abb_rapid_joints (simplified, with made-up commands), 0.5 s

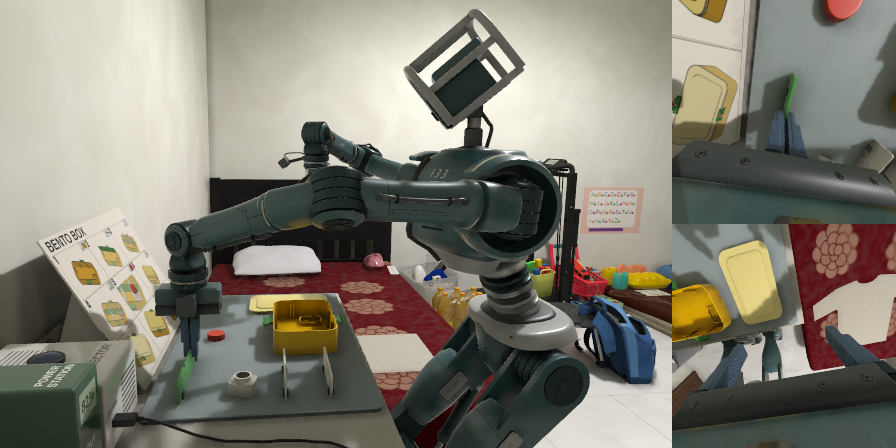R joints 114 70 -89 124 -70 104 -123, 340 -281 240, 0 0 -100, 0 -100 0, 110. L joints 96 12 -120 52 -67 71 -55, 603 130 45, 0 -1 -100, -100 0 0, 2. Torso joints 303. Base. Camera 451 1020 422, -13 -98 -16, -99 12 1
T_ROB_R: MoveAbsJ [113.5,69.8,-89.4,124.0,-70.1,104.0,-123.3], v10, fine, tool0;
T_ROB_R: g_MoveTo 110.0;
T_ROB_L: MoveAbsJ [96.0,12.4,-120.0,52.2,-66.5,71.4,-55.5], v10, fine, tool0;
T_ROB_L: g_MoveTo 2.3;
Set_torso [303.2];
Set_base [0.0,0.0,0.0];

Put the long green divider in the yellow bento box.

T_ROB_L: MoveAbsJ [102.3,13.5,-117.7,54.3,-65.0,77.4,-54.8], v150, fine, tool0;
T_ROB_L: g_MoveTo 0.0;
Set_base [-0.1,0.1,0.0];
